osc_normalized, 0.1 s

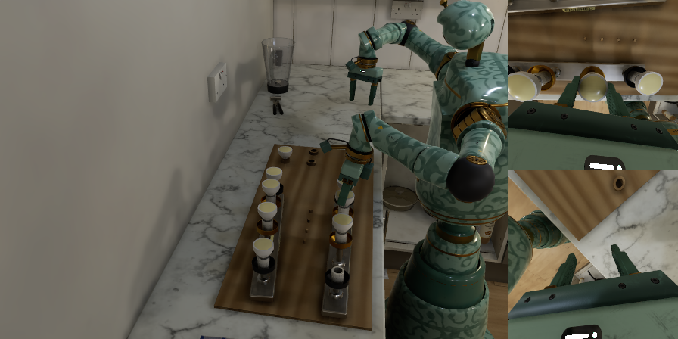R 352 -240 1116, 5 9 -99, 89 -45 0, 64. L 377 339 1076, 18 -2 -98, -20 -98 -1, 48. Base. Camera 372 1488 1821, 18 -84 -51, -98 -20 -1

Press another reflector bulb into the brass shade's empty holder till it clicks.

[0.000, 0.000, 0.000, 0.000, 0.000, 0.000, -0.17, 0.000, 0.000, 0.000, 0.002, -0.005, -0.001, 0.31, 0.000, 0.000, 0.000]
